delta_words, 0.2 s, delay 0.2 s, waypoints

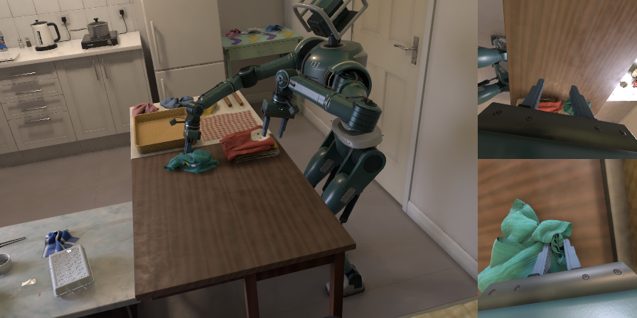R -308 857 1655, -28 92 -26, -26 19 95, 24. L 65 644 1356, -28 96 2, -94 -27 -23, 50. Base. Camera 1656, -4 48 88, 100 9 0

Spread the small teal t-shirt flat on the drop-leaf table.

R right 2 down 2 near 9 tipnear 1 close 15 L right 0 tipaway 0 B500500500
